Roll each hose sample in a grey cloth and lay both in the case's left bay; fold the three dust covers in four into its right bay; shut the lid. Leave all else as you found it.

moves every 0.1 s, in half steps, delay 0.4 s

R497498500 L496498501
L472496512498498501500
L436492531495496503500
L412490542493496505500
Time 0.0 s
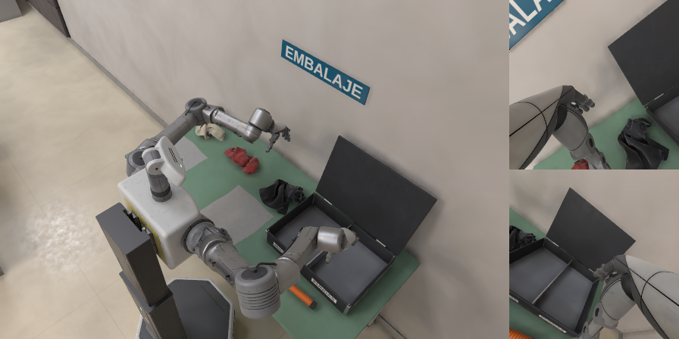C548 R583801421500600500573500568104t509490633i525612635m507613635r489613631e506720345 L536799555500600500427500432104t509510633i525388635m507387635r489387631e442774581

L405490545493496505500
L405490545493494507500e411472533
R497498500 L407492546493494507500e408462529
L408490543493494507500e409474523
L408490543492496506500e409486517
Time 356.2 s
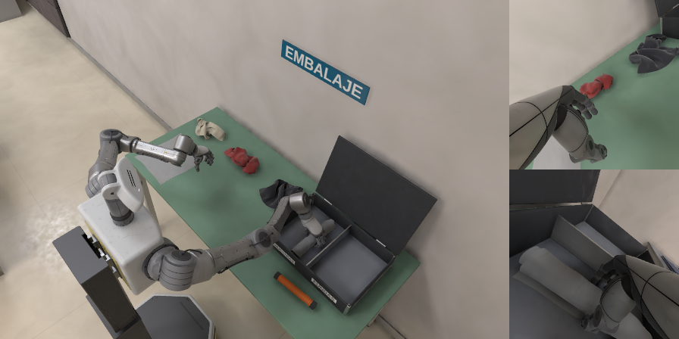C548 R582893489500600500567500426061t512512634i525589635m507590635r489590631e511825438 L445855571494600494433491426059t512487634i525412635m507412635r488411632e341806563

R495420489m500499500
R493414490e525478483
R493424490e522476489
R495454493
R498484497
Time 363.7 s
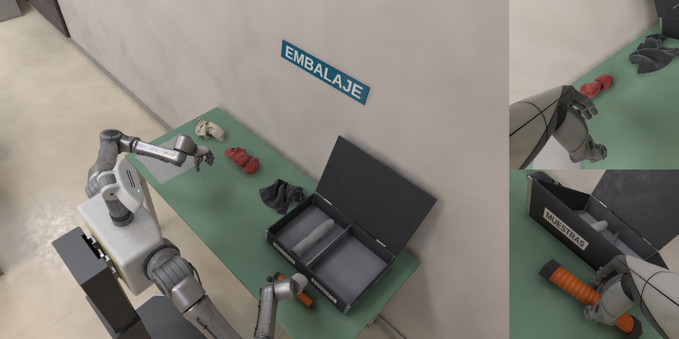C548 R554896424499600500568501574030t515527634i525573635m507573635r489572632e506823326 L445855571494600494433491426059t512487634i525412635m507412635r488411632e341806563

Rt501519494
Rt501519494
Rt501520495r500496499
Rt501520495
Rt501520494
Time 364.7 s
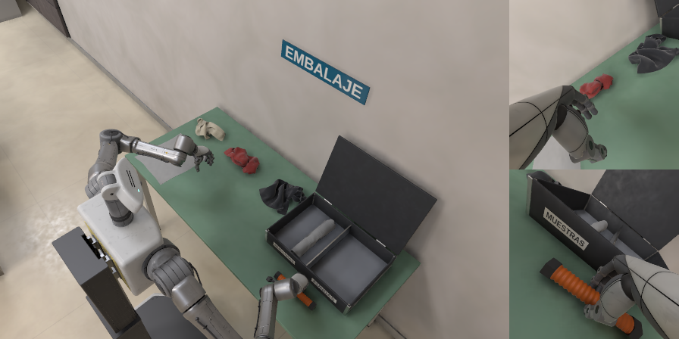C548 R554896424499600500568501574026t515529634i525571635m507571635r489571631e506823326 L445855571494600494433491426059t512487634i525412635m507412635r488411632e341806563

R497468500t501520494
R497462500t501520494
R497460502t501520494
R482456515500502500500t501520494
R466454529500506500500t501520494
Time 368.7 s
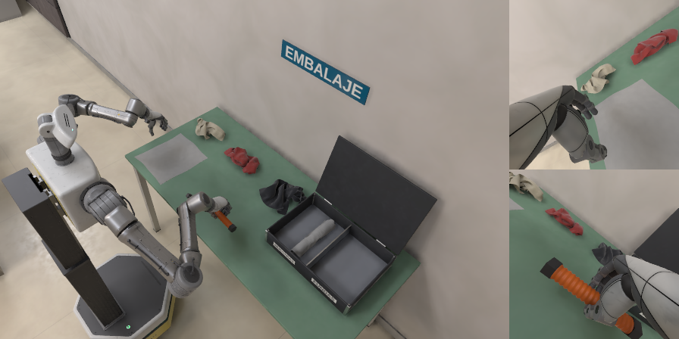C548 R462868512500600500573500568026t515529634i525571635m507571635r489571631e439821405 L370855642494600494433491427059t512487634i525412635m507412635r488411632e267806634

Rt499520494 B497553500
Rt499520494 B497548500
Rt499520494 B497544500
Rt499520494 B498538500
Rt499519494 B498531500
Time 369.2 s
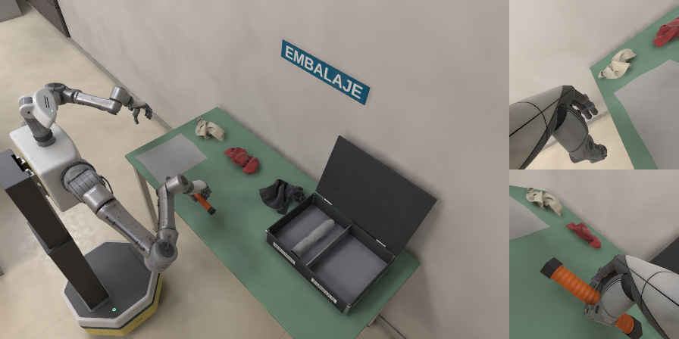C548 R437867535500600500573500568026t515529634i525571635m507571635r489571631e414821428 L346855665494600494433491427059t512487634i525412635m507412635r488411632e242806657

Rt499519494 B498524500
Rt499520494 B499517500
Rt499520494 B500510500
Rt499520494
Rt499520495
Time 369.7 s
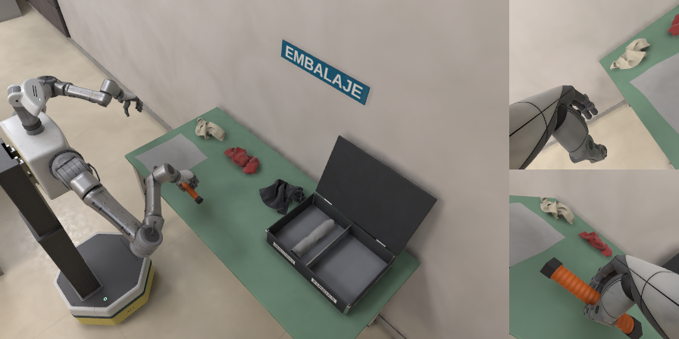C548 R423867548500600500573500568026t515529634i525571635m507571635r489571631e400821441 L332855678494600494433491427059t512487634i525412635m507412635r488411632e228806670

Rt499520495
Rt499520494
Rt499520494
Rt499520494
Rt499520494
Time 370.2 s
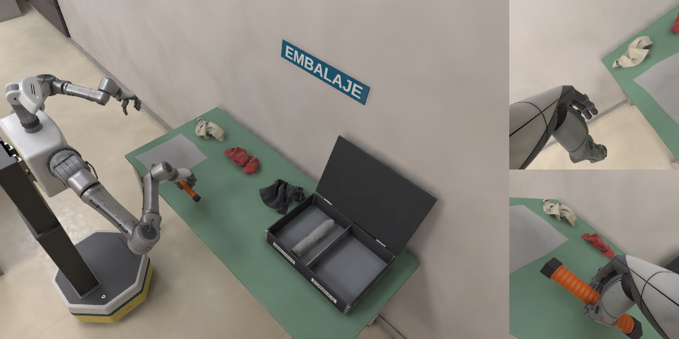C548 R422868549500600500573500568026t515529634i525571635m507571635r489571631e398821443 L331855680494600494433491427059t512487634i525412635m507412635r488411632e226806672

Rt499520494
Rt499520494
Rt499520494
R493498507t499520494 L498500497t501496500i500502500m500502500r500502500
R475504537t499520494 L497506490502502499500t501493500i500505500m500505500r500505500
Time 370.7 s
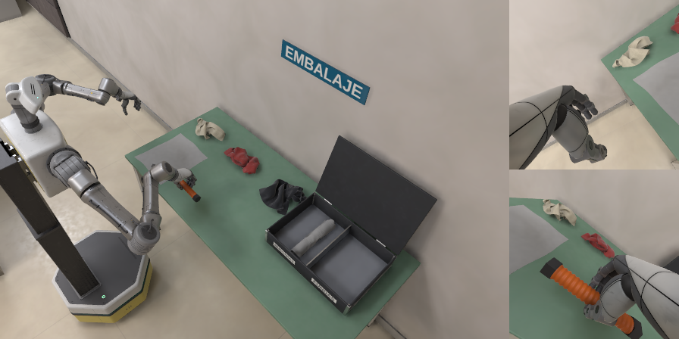C548 R422868549500600500573500568026t515529634i525571635m507571635r489571631e398821443 L330855680494600494433491427059t512487634i525412635m507412635r488411632e226806672

R457508567t499520494 L497510482t501494500
R449510580500502500500t499520494 L497514478500502497500t501495500i500505500m500505500r500505500
R447510581t498520494 L497514478502502496500t501497500i500505500m500505500r500505500
R447510581t498520494 L497512478503504498500t500497500i500502500m500501500
R448510579t498520494e499546599 L497512478t501489498i500506499m500503499
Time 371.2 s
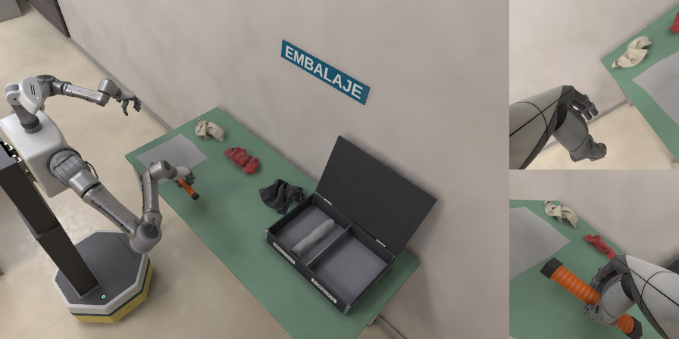C548 R417869557500600500573500568026t515529634i525571635m507571635r489571631e400828451 L330856678494600495432492427050t513482634i525415635m507415635r488415632e226807671

R448510579500502500500t498520494e496540598 L498512477500502497500t500501500i500501500m500501500
R449512580t498520494e492536599 L498512477500502497500t500494499i500504500m500503500
R449512580t498520494e485532596 L497514478502504499500t499505501i500498501m500500501
R448510579t498520494e481528594 L498514477502504499500i500499500
R449510577500502500500t498520494e479522591 L498512477502502496500
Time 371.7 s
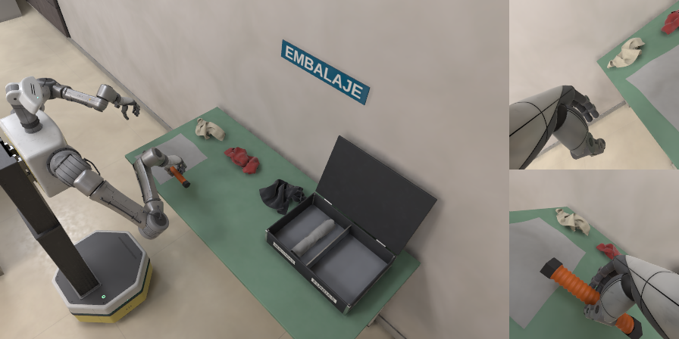C548 R403872580500600500575500567026t515529634i525571635m507571635r489571631e399843478 L330860672497600497430495429036t515473633i525422635m506420635r488420632e225811670

R449510577t498520494e476518591 L498512477502502496500
R449510577503502500500t498520494e474514587 L498512477502502499500
R451510579t498520494e471510587 L498512477502502499500
R449510577t498520494e468504586 L498512477502504499500
R454508570t498520494e468500576 L499512478502504499500
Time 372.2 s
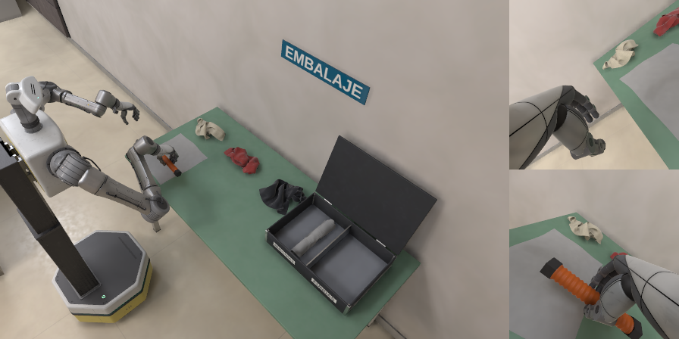C548 R389876602500600499575500566026t515529634i525571635m507571635r489571631e394850504 L330864667499600498428498430041t514478634i525421635m506420636r488420632e224816668

R473504538t498520494 L500506486
R494500509t498520494
R502498496t498520494
Rt498520494
R499498496500502500500t498520494
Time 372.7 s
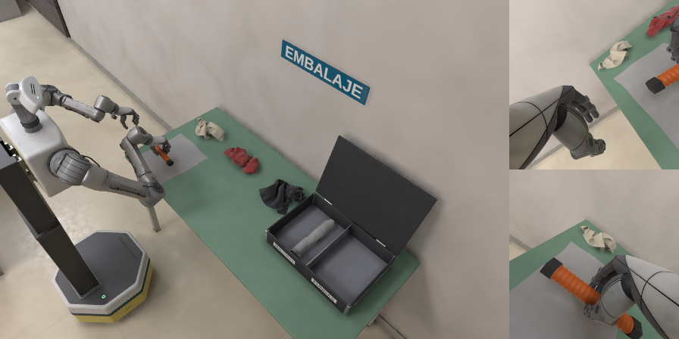C548 R377879621500600500576500565026t515529634i525571635m507571635r489571631e386852523 L330868662500600500427500432042t514478634i525420635m506420636r488420632e224819666

Rt498520494
Rt498520494
Rt498520494 L500498497
Rt498520494 L500498497
Rt498520494
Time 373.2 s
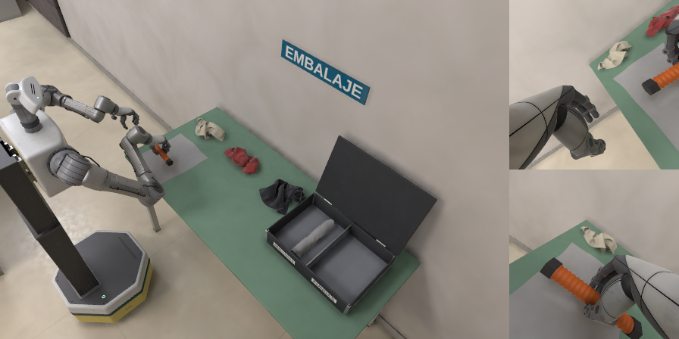C548 R377879621500600500576500564026t515529634i525571635m507571635r489571631e386852523 L330868662500600500427499432042t514478634i525420635m506420636r488420632e224819666

Rt498519494
Rt498519494
R503510498t498520494
R507528495500498500500t498520494i500490497 L500498497
R508540494t498520494
R508542494t498520494 L500498497
R507536495t498520494
R502524496t498520494
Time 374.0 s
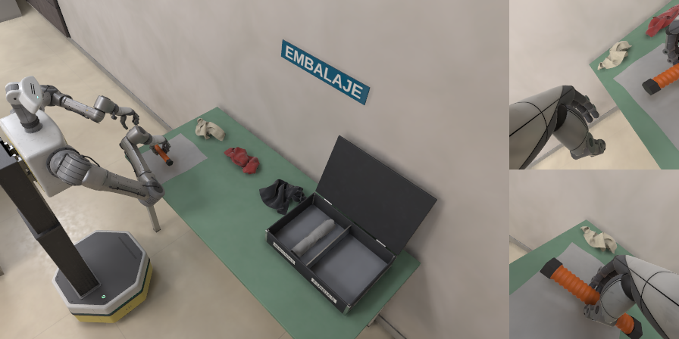C548 R378881621500600500576500565026t515529634i525571635m507571635r489571631e385853522 L330868662500600500427499432042t514478634i525420635m506420636r488420632e224819666

R498518497t498520494
R499516498t498520494e502500499
R500516497t498520494
R500516497t498520494
R499510498t498520495
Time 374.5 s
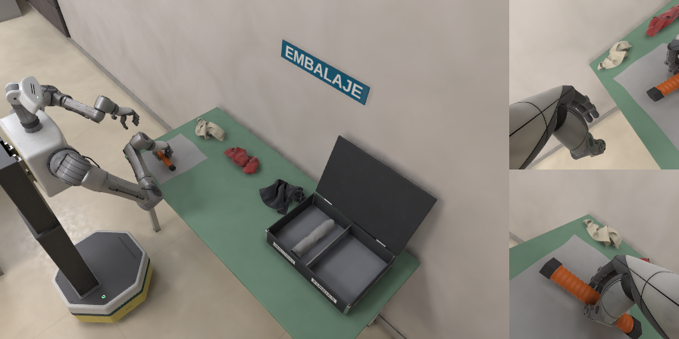C548 R379891620500600500576500565026t515529634i526571635m507571635r489571631e384855519 L330868662500600500427499432042t514478634i525420635m506420636r488420632e224819666

Rt498520495
R500498497t498520494
Rt498520494
Rt498520494
Rt498520494
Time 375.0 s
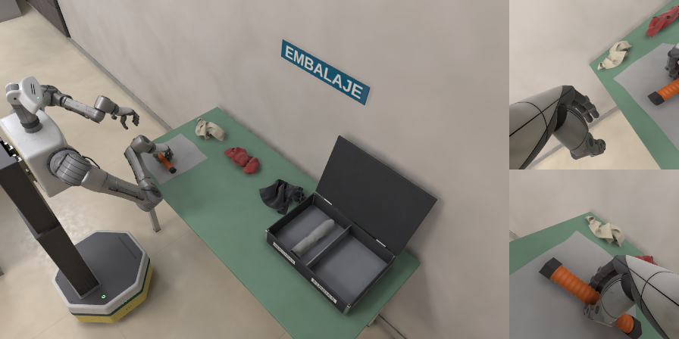C548 R379895620500600500576500565026t515529634i526571635m507571635r489571631e383855518 L330868662500600500427499432042t514478634i525420635m506420636r488420632e224819666

Rt498520494
R499498496t498520494
Rt498520494
R500498497t498520494
Rt498520494
Rt498520494
Rt499514496i499493498m499496498r500497499
Rt500504499i500498499m500499499r500499500 L503502490
Rt500499500i500501500m500501500r500501500 L506504484
L509504481
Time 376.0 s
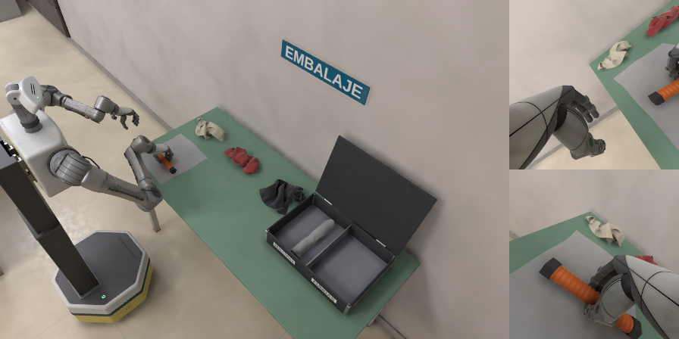C548 R379895620500600500576500565026t515529634i526571635m507571635r489571631e383855518 L330868662500600500427499432042t514478634i525420635m506420636r488420632e224819666

R500492497i500501500m500501500r500501500 L507504483
R500472497t500500499i500501500m500501500r500501500 L507506483
R498452497t500497500i500504500m500504500r500504500 L509508479
R498444497t499493500i500507500m500507500r500508500 L517512468502500499500
R499450491t500498500i499503500m500503500r500504500e516484508 L523518457502502499500
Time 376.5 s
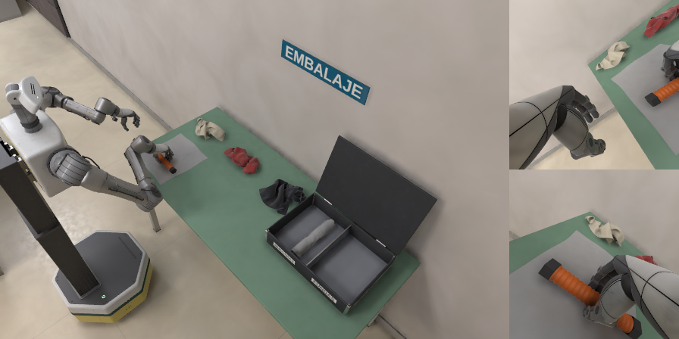C548 R379895620500600500576500565030t515526634i526572635m507572635r489572631e384855518 L331869659500600500427499432042t514478634i525420635m506420636r488420632e227822666

R500468466t500498500i499504500m500504500r500504500 L527520452502504499500
R502482440 L529520450
R501490428 L527520449500502500500e541532486
R499494430 L526522450500502500500e540528487
R500506441 L526526450502502499500
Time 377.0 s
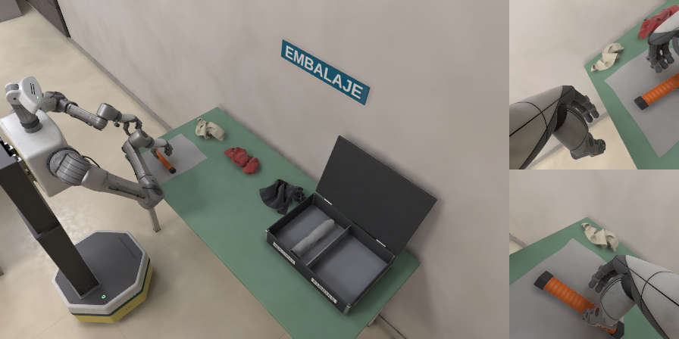C548 R379883617500600500576500565039t514522634i525578635m507578635r489578631e387853518 L337874650500600500426501433042t514478634i525420635m506420636r488420632e234830663

R501514450 L526526450
R502518454499500498500 L526528450
R501520453 L526528450
R501518453 L525530448
R500514458e503496456 L523526452500502500500e534524479
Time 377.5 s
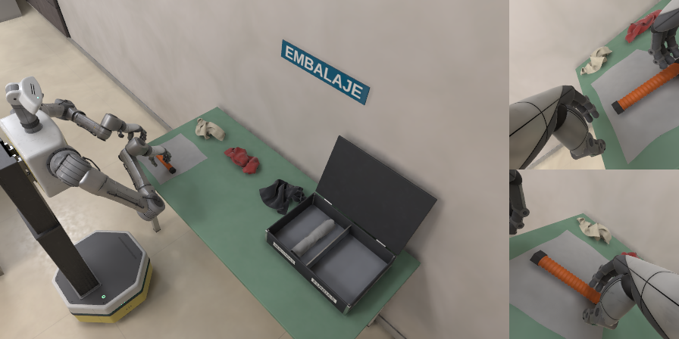C548 R379883601500600500576500565042t514522634i525580635m507580635r489580631e388855502 L344881637501600501425501434042t514478634i525420635m506420636r488420632e244839657

R500508476 L512514472
hold
R498500501500500500500
hold
hold
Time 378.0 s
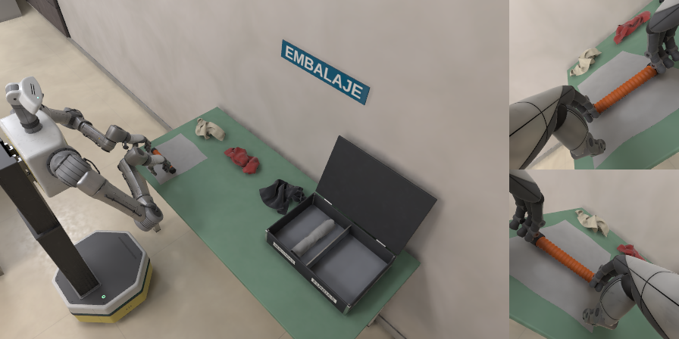C548 R380887590501600500576499565042t514522634i525580635m507580635r489580631e388855491 L350888625500600501424501435042t514478634i525420635m506420636r488420632e253847651

R499510498 L499510498
R499520498 L500522500
R500524500 L500524500499500498500
R500524500 L500524500
R500524500 L500524500
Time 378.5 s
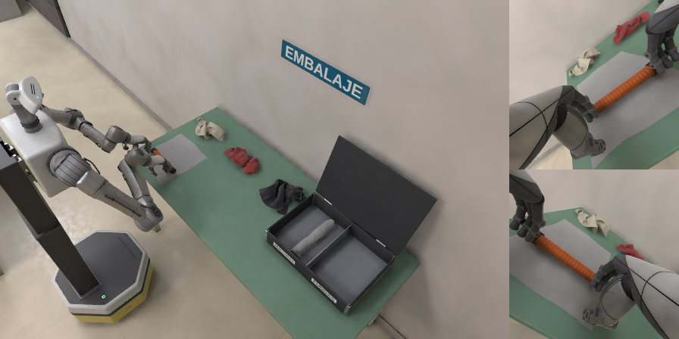C548 R380889590501600500576499565042t514522634i525580635m507580635r489580631e388856491 L350889626501600501424501435042t514478634i525420635m506420636r488420632e253847650

R500522500 L500522500498500501500
R500512500 L499512498
L499502498
hold
hold
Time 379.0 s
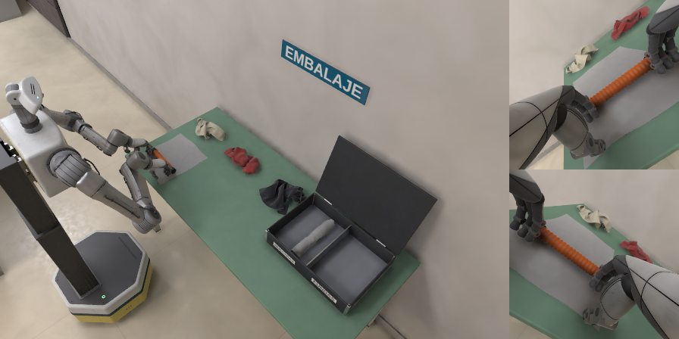C548 R380896590501600500576499565042t514522634i525580635m507580635r489580631e386857489 L351896626501600500424500435042t514478634i525420635m506420636r488420632e251849648

R499500498
hold
R499502498 L499502498
R499504498 L499504498
R497504500 L497506500
R497504500
R499506498
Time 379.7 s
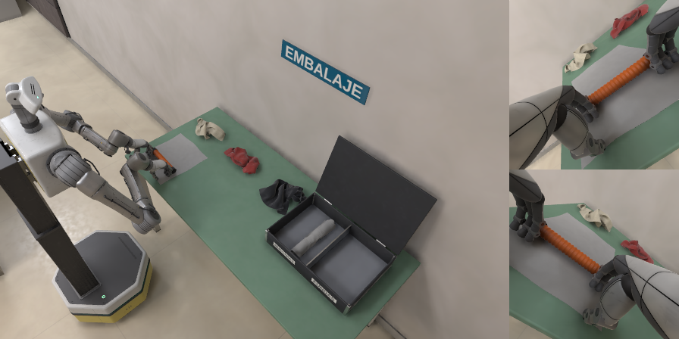C548 R381896591501600500576499565042t514522634i525580635m507580635r489580631e385857489 L351896626501600500424500435042t514478634i525420635m506420636r488420632e251849648

L500504500
hold
R500506500 L499506498
hold
Rt500499501i500500501m499500501
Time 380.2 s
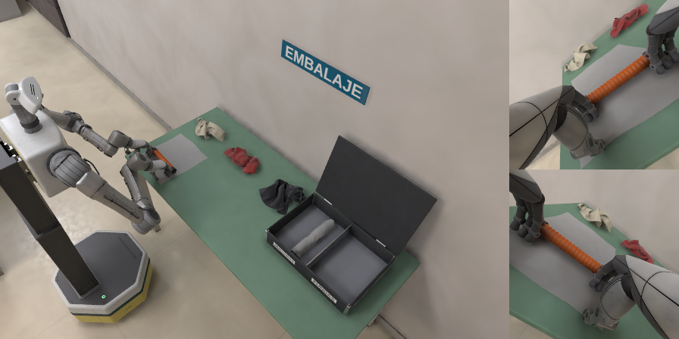C548 R380897591500600500576499565041t514522634i525580635m507580635r489580631e385858489 L351897626501600500424500435041t514478634i525420635m507420636r488420632e251849648

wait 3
Rt500503500i500497500m500498500r500497500 Lt500497500i500502500m500502500r500503500
R499506498t501506500i500494500m500495500r500495500 Lt501495500i500504500m500505500r500505500
Rr500495500 L497504500i500504500r500506500
Rt501506500i500494500m500495500r500495500 Lt501495500i500504500m500505500r500506500
R499504498t501506500i500493500m501495500r500495500 Lt501495500i500504500m500505500r500506500
Rt501506500i500493500m501495500r500495500 Li500504500m500505500r500506500
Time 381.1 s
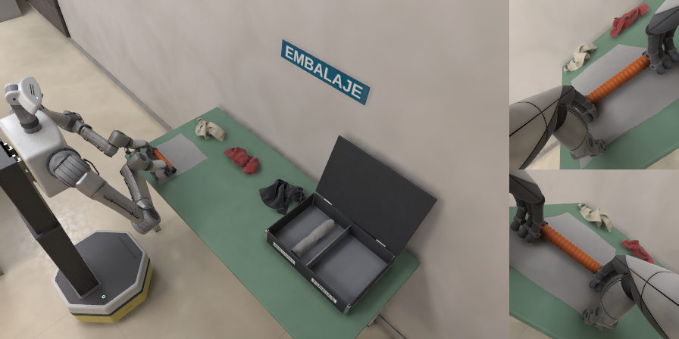C548 R381897591500600500576499565040t514522634i525578636m506578635r489578631e385857489 L351897626500600500424500435041t514478634i525421635m506421635r488421632e251849648

Rt501506500i500493500m500495500r500495500 Lt501495500i500504500m500505500r500506500
Rt501506500i500493500m500495500r500495500 Lt501495500i500504500m500505500r500506500
R500506497t501506500i500493500m500495500r500495500 Lt501495500i500504500m500505500r500506500
Rt501506500i500492499m500495500r500495500 L500506500t501495500i500504500m500505500r500506500
Rt501507500i500492499m500495500r500495500 Lt501494500i500504500m500505500r500506500
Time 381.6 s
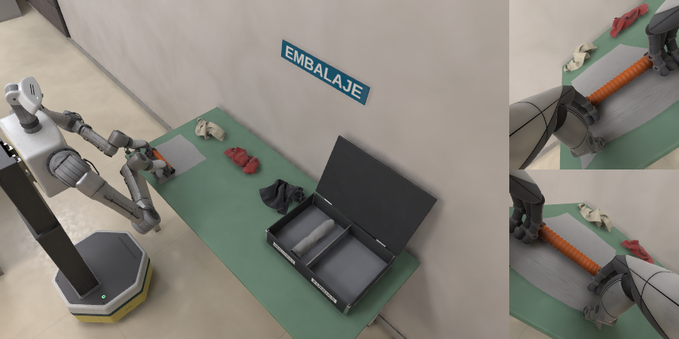C548 R380897591500600500576499565025t515528635i525569636m507570635r489570631e385858489 L351897626500600500424500435029t515473634i525428635m506429635r488431632e251849648

R499506498t501507499i500492499m500495500r500495500 Lt501494500i500504500m500505500r500506500
Rt501508500i500494500m500495500r500495500 L499504498t501494500i500505500m500506500r500506500
Rt501507499i500494499m500494500r500495500 Lt501494500i500505500m500506500r500506500
Rt501506500m500494500r500495500 Lt501494500i500505500m500506500r500506499
Rt501507499m500494500r500494500 L498506501t501494500i500505500m500506500
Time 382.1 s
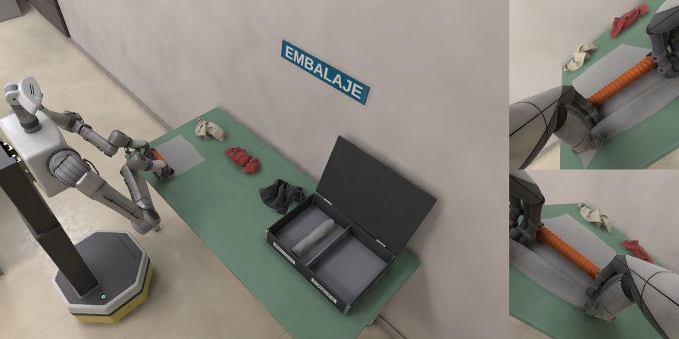C548 R380897591500600500576499565010t516535635i525558636m507562635r489563631e385858489 L351897626500600500424500435017t515468635i525434635m506436636r488440632e251849648

Rt501505499i499498499m500494499r500494500 Lt501494500i500505500m500506500
Rt501511496i498496498m500496498 Lt501494500i500505500m500506500r500501500
Rt503522492i497490496m499493496 Li500506499m500502499
Rt504532486i496485493m499491495 L496506498t501497499i500506499
Rt504532486 Lt502488496i499505498m500505497
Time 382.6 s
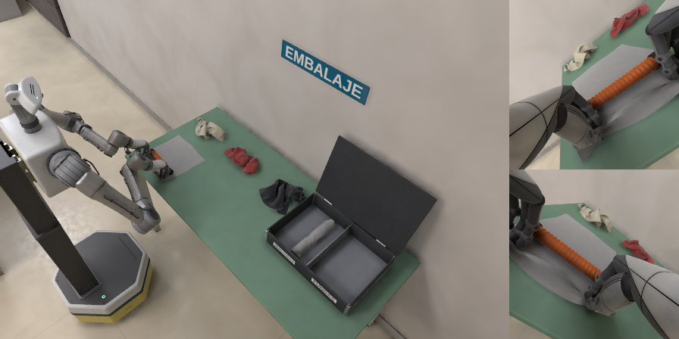C548 R380897591501600500576499565000t517540636i526553635m507556636r489555632e385858489 L351897626501600500424500435002t517461635i525441636m506444636r488448631e251849648

Rt504531486 Lt503478492i497510496m499509496
R500504497500500500500t504531486i497486493 Lt504468487i496515493m499512495
R500506497t504531486 Lt504466485
Rt504531486 Lt504467486i496516493
Rt504530486i496487494 L499506498t504468486i495515493m498512494
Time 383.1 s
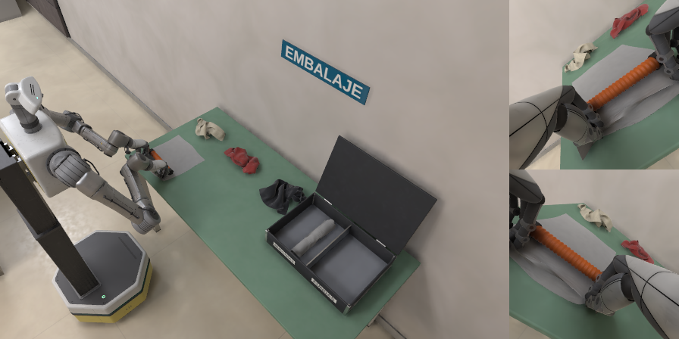C548 R380897591501600501576499565000t517542635i523551634m507556636r489552632e385858489 L351897626501600500424500435000t517460635i525445636m507445636r488449631e251849648

Rt504531486i495488494m499490495 L499506498500500500500t504468486
Rt504530486 Lt504468486
Rt504530486i497485493 Lt504468486
Rt504530486 Lt504468486i500517492
Rt504530487i496487494 Lt504468486
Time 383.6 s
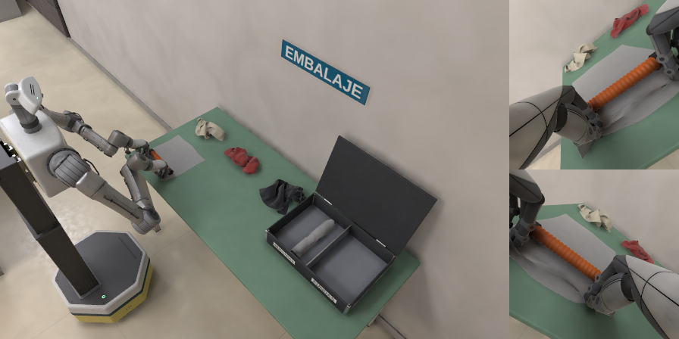C548 R380897591501600501576499565000t517543635i524551635m507555636r489552632e385858489 L351897626501600500424501435000t517458635i522444636m506445637r488449631e251849648

Rt504530487 Lt504469486
R499500498t504530486 L497500500t504469486
R500488497t504530486 L498488501t504469486
R502478499498500501500t504530486i496486493 L500478503t504469486
R500472500t503529487 L498472501498500501500t504469486m501512494
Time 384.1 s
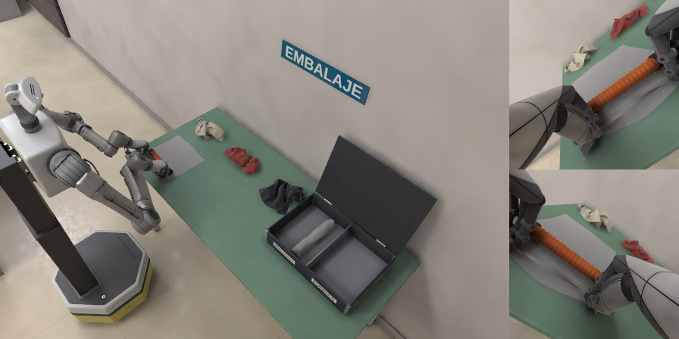C548 R380897591501600501576499565000t517543635i525550634m507555636r489552632e385858489 L351897626501600500424501435000t517457635i523444636m505445636r488449631e251850648

R501470502t503529487 L501470502t504469486
R506470505t503528487 L506472505t504469486
R510472507t503527487 L510474507t504469486
R511474509t503526488 L512474506t504469486
R513480511t503526488 L514478510t504469486
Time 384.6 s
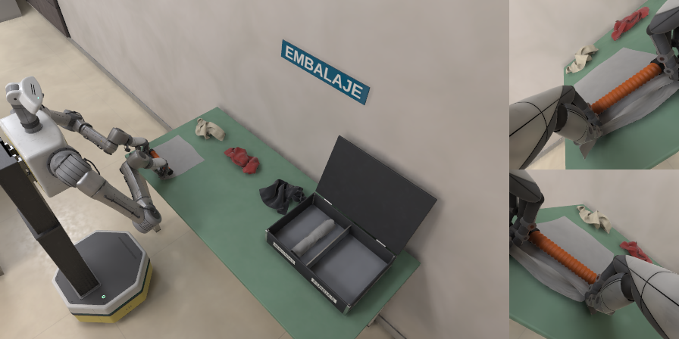C548 R381892591500600500576500565000t518546634i525553635m506551634r489552632e386857490 L351891626500600499424500435000t517457635i523444636m507445637r488449631e252848649

R516486516t501516494i498491496m500500499r500504500 L518486515t504469486e518486512
R520492518t501515494e515488518 L520492518t504469486e520486511
R523496518t501516494m500499500e515486518 L521496519t504469486e517490507
R523498518t502518492i497489495m500497499 L523496518t504469486e518490505
R523500518t502511495i498493497m500499500 L523498518t504469486
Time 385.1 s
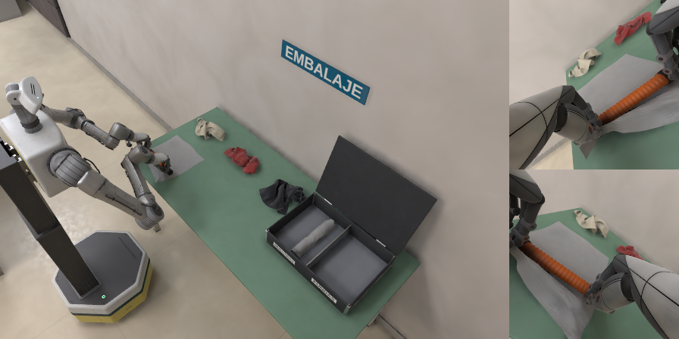C548 R385886594500600500576500565000t518546634i525554636m506550633r489552632e389855494 L355886630500600499424500435000t517457635i523444636m508445637r488449631e256845652

R524500520t501503499i499498499m500502501 L524500520t504469486
R525500522t500500499i500499499 L525502522t504469486
R519502516 L519502516t504469486
R509500506 L509500509t504469486
R500498500 L501498502502500499500t504469486
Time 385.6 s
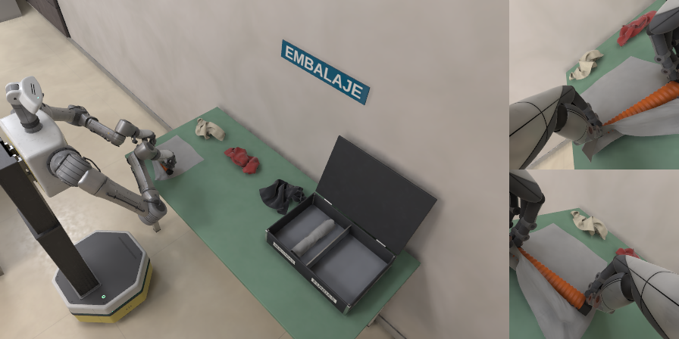C548 R391886600500600500576500565000t518546634i526555636m507552634r489555632e392852498 L362886635500600499424499435000t517457635i523444636m508445637r488449631e260843653

Lt504469486
Lt504469486
Lt504469486
Lt504469486
Lt504469486
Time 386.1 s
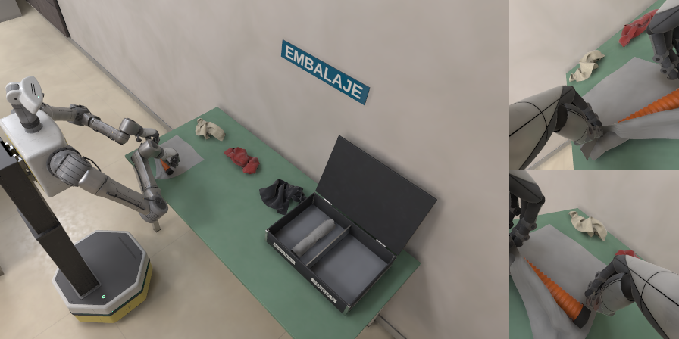C548 R394886602500600500576500565000t518545633i526555635m506553634r489555632e393851500 L365886638500600500424500435000t517457635i523444636m508444637r488449631e262842653

R497500500 Lt504469486
Lt504469486
Lt504469486
Lt504469486
R499498498 L496498498t504469486
R491494491t500498500i500502501m500505501r499503500 L487496489t504469486
R481488484t498490501i500510501m500511501r499510500 L479496481t504469486
R475486478t497485500i501515501m500512500r500515500 L474496477t504469486
R475488478t499496501i499505500m500503500r500502500 L471496476t504469486
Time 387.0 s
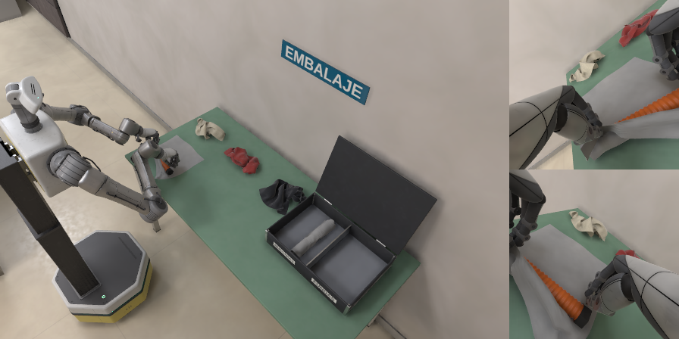C548 R394886602500600500576500565000t518545633i526555635m506553634r489555632e392851500 L365886638500600500424500435000t517457635i523444636m508444637r488449631e262842653

R475492478t500499500i499501499m500502500r501500500 L475500478t504469486e490504500
R475496478t500500501i499500499m500503500r500500499e499504491 L478508479t504469486e490504500
R474500477t499495500i500506500m500508500r500507500e497502490 L479512481t504469486
R474500477t499492500i500509500m500510500r500510500 L479514481t504469486
R475502478t498490499i499510500m500511500r500511500 L480520482t504469486
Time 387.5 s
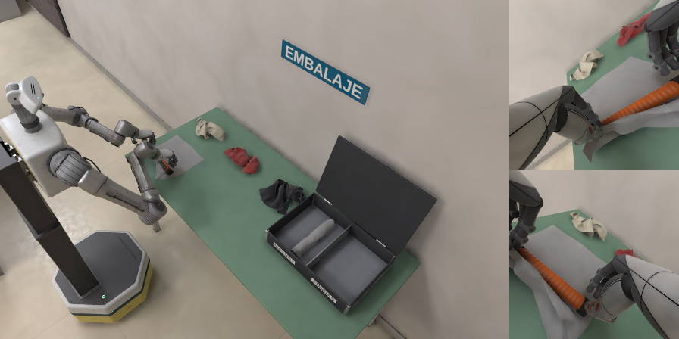C548 R389884598500600500576500565014t516535634i526566636m506563635r489565632e391853497 L359885633500600500424500435000t517457635i523444636m508445637r488449631e258844652

R478506483t498490500i499510500m500510501r500510500 L484526484t504469486
R480510485t499493500m500507500 L486530488t504469486
R482510485m500504500 L487530489t504469486
R489506491 L489520491t504469486
Lt504469486
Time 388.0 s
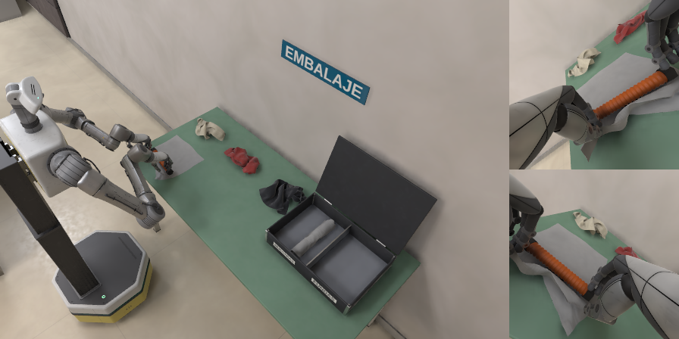C548 R382884592500600500576500565031t515527634i525574635m506574635r489575631e389855493 L353890628500600500424500435000t517457635i523444636m508445637r488449631e254847650

Lt504469486
L500498500t504469486
R499500498t500502500i500498500m500499500r500498500 Lt504469486
R499510498500498497500t500504500 Lt504469486
R499522498500494497500t501508499i500496499m500498500r500499500 Lt504469486
